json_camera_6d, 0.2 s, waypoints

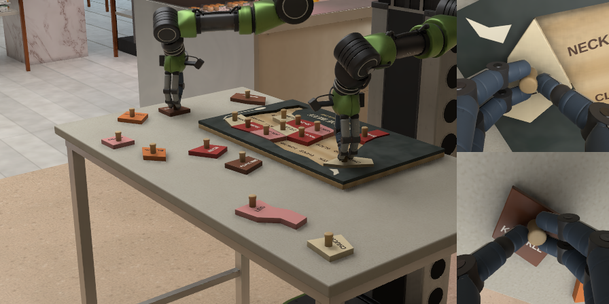R -150 -143 2142, -1 97 26, -26 25 -93, 6, tips 0 -12 146, 12 11 147, -12 11 147. L 260 0 1679, 2 97 25, -17 -24 96, 2, tips 0 10 145, 12 -10 146, -12 -8 146. Base. Camera 1475, -2 -94 -34
{"right": {"position": [-0.150, -0.143, 2.142], "rotation": [0.966, 0.074, -0.247, -0.258, 0.249, -0.934], "gripper": 0.006, "thumb": [0.000, -0.012, 0.146], "index": [0.012, 0.011, 0.147], "middle": [-0.012, 0.011, 0.147]}, "left": {"position": [0.260, 0.000, 1.679], "rotation": [-0.986, 0.064, -0.156, -0.167, -0.242, 0.956], "gripper": 0.002, "thumb": [0.000, 0.010, 0.145], "index": [0.012, -0.010, 0.146], "middle": [-0.012, -0.008, 0.146]}, "base": [0.000, 0.000, 0.000]}

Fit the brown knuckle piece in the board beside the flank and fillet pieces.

{"right": {"position": [-0.150, -0.143, 2.142], "rotation": [0.966, 0.074, -0.247, -0.258, 0.250, -0.933], "gripper": 0.004, "thumb": [0.000, -0.011, 0.145], "index": [0.012, 0.010, 0.146], "middle": [-0.012, 0.007, 0.147]}, "left": {"position": [0.260, 0.002, 1.679], "rotation": [-0.986, 0.065, -0.155, -0.166, -0.242, 0.956], "gripper": 0.000, "thumb": [0.000, 0.005, 0.143], "index": [0.012, -0.005, 0.144], "middle": [-0.012, -0.004, 0.145]}, "base": [0.000, 0.000, 0.000]}
